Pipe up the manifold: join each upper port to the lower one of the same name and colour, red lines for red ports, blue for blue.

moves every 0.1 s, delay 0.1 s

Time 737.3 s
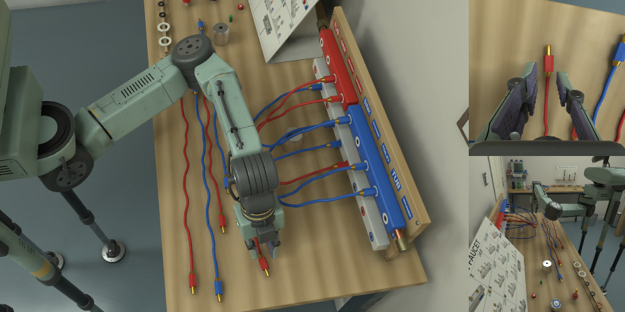C559 R518720326510598481406504467026e483682420

R500517500
R501513501
R501509500
R500505500
hold
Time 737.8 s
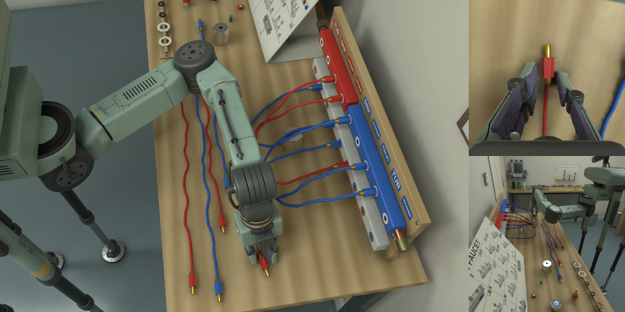C559 R518729326510598481406504467026e483687421

hold
R500501500500500500474
hold
hold
hold
hold
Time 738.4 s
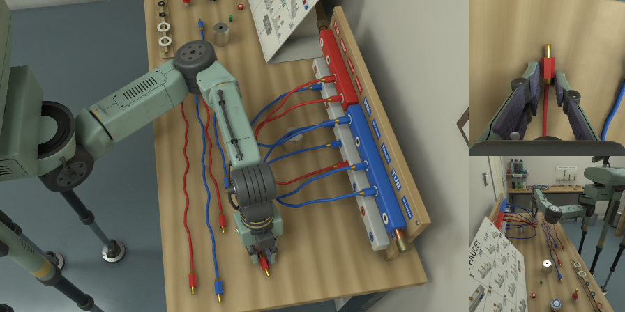C559 R519729326511598481406504467017e483687421

hold
hold
hold
R501495500
R504485501500500501500
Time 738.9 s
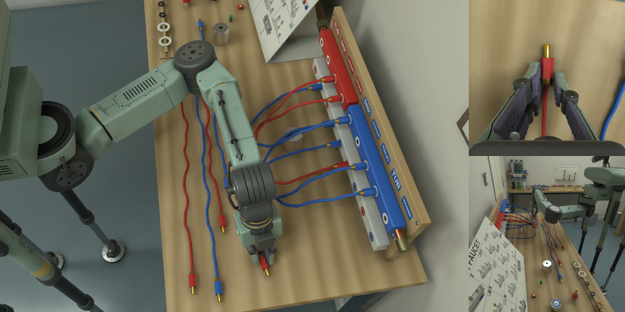C559 R518729326511598482406504467016e483687421

R509474503500494502500e500484497
R515467505499484502500e499476495
R519466505499476501500
R522467504499472501500
R524469503500470501500
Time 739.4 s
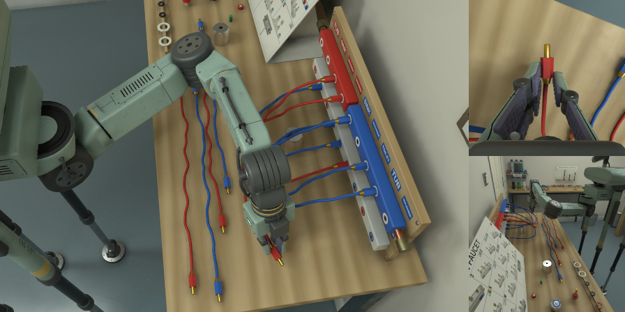C559 R524715328512598483414501448016e483678419

R523473502500470500500e500474487
R522475501500470500500e500473485
R522475500500471499500e501475482
R525475500501470499500e502476478
R527477501502470499500e503477474
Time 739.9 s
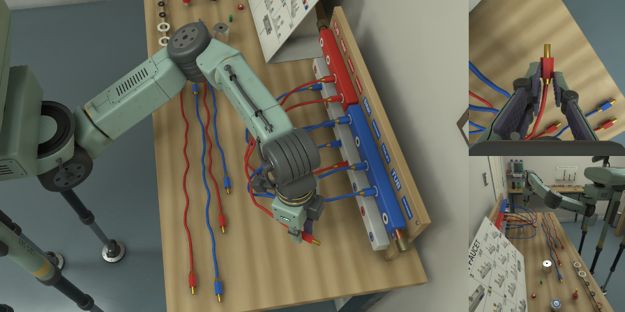C559 R537700329518598491456500410016e484664411

R528482503505471498500e504479470
R530490507510473498500e507482462
R530504510516477499500
R526522514522484500500
R520537518524491501500
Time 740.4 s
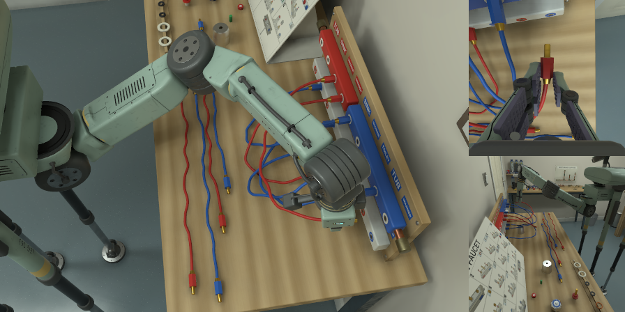C559 R553693332519597515507514401016e488654392

R516548522521496502500e513516479
R512546522514499502500e509517493
R507537518508501501500e506515503
R503525512e503511507
R502515508e502506506
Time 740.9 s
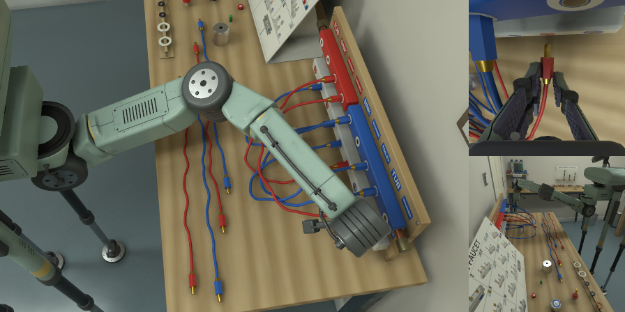C559 R561714342514587546514545412016e494662383

R501509504
hold
hold
hold
R502500501500499500500
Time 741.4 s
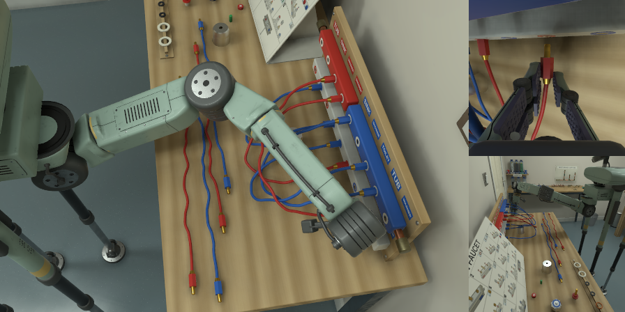C559 R561719344514587547514545412016e494664384

R505500501
R507500501501499501500
R508500501
R508500501500500499500
R509500502
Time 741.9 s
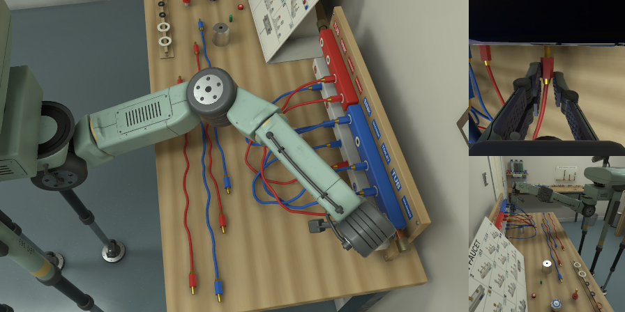C559 R564719345512587548515546412016e495665382

R511500502500500498500
R512501503
R511501503
R512501503
hold
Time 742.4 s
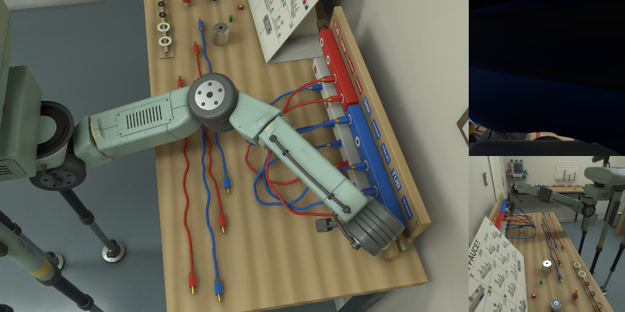C559 R568718345512587547515546412014e496666380

R507501502
R503501502
R498500501500501499500
R498500501
R498500501
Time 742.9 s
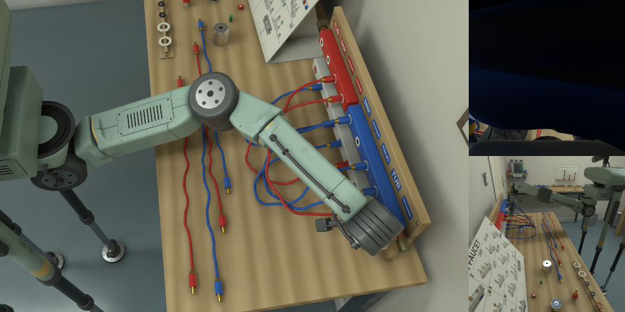C559 R568718345513587547515545412014e496666380

hold
hold
R500500500500500500500
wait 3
R499500500500500500512
hold
hold
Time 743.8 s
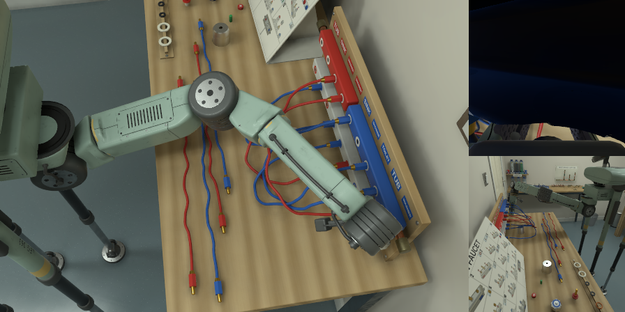C559 R567718345514587547514545412015e496666381

hold
R499496498500499500500
R494487493
R488475486498500500500
R481462480494500500500
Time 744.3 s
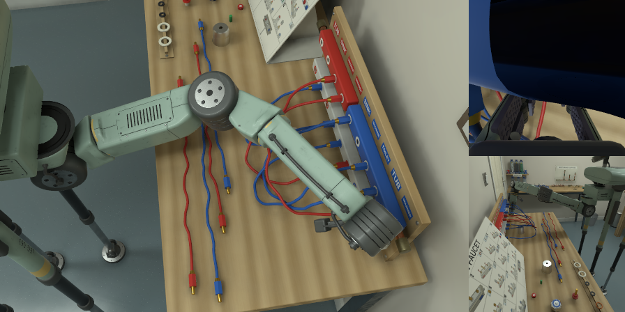C559 R566716344513587547515545412026e495665380

R478455477488501499500e489477508
R477452478480504498500e484476525
R473457486475509498500
R466469502477516500500
R460481517482523502500
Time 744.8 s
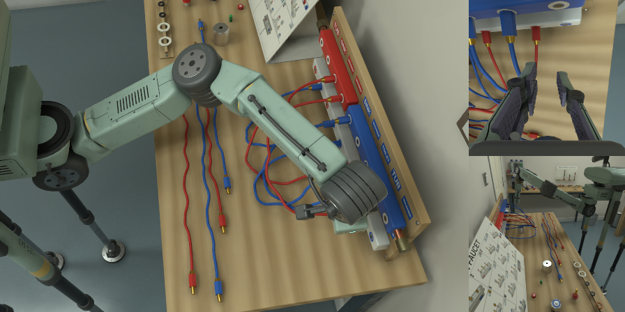C559 R554693333519596520509519402026e489655390

R456494529489528502500e473514566
R455504536494531503500e472520560
R456509539498533503500e472525554
R458510539500533502500
R459511537501532502500e471523540
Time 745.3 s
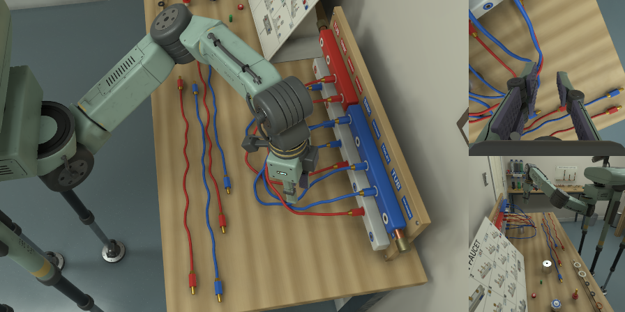C559 R531690348518598492458501409026e474663424

R459514537501533502500e463515538
R460519537501534502500e456510536
R462527534501533502500e456513532
R465539531501532502500e460521528
R472545523501529502500e472531522
